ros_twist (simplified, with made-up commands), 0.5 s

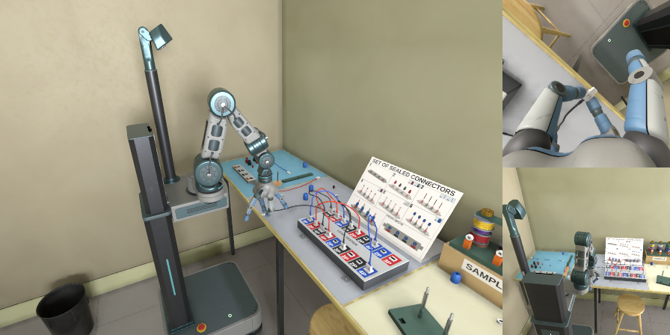R 286 -210 51, 0 1 -100, 0 100 1, 7, tips 0 -13 156, 97 0 156, 0 13 156, -101 0 154. Base. Camera -173 -1147 731, 36 84 -40, 91 -41 -5

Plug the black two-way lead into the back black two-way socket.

twist: {linear: {x: -0.030, y: 0.000, z: -0.062}, angular: {x: 0.00, y: -0.09, z: 0.00}}
gripper: {position: 0.000}
thumb: {thumb_x: 0.000, thumb_y: 0.000, thumb_z: 0.000}
index: {index_x: 0.000, index_y: 0.000, index_z: 0.000}
middle: {middle_x: 0.000, middle_y: 0.000, middle_z: 0.000}
ring: {ring_x: 0.000, ring_y: 0.000, ring_z: 0.000}
cmd_vel: {linear: {x: 0.000, y: 0.000}, angular: {z: 0.000}}
